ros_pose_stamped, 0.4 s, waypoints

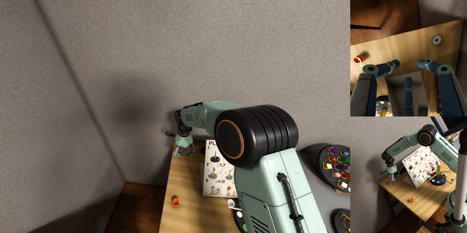R 504 232 136, -2 -1 -100, 74 -67 -1, 44, tips 0 -30 146, 26 15 147, -26 15 146. Base. Camera 58 221 733, 79 10 -61, 12 -99 0
pose: {position: {x: 0.5041, y: 0.2318, z: 0.1357}, orientation: {x: 0.915, y: 0.404, z: -0.012, w: 0.002}}
gripper: {position: 0.0442}
thumb: {thumb_x: 0.0000, thumb_y: -0.0301, thumb_z: 0.1465}
index: {index_x: 0.0261, index_y: 0.0147, index_z: 0.1466}
middle: {middle_x: -0.0261, middle_y: 0.0152, middle_z: 0.1464}
base: {forward: 0.0000, left: 0.0000, turn_left: 0.000}

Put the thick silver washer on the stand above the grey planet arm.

pose: {position: {x: 0.6172, y: 0.2553, z: 0.0499}, orientation: {x: 0.885, y: 0.466, z: -0.008, w: 0.002}}
gripper: {position: 0.0439}
index: {index_x: 0.0262, index_y: 0.0148, index_z: 0.1467}
middle: {middle_x: -0.0265, middle_y: 0.0146, middle_z: 0.1463}
base: {forward: 0.0001, left: 0.0000, turn_left: 0.000}
